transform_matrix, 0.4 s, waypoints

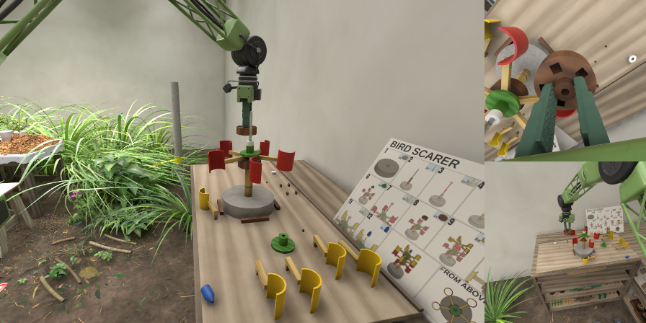R 910 214 255, 1 0 -100, 53 85 0, 23. Base. Camera 616 -593 413, 31 90 -32, 95 -32 3
matrix: -0.847 0.532 0.006 0.910 0.532 0.847 0.000 0.214 -0.005 0.003 -1.000 0.255; gripper: 0.023
base: 0.000 0.000 0.000

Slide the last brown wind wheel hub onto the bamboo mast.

matrix: -0.599 0.801 0.001 0.890 0.801 0.599 0.001 0.141 0.000 0.002 -1.000 0.362; gripper: 0.000
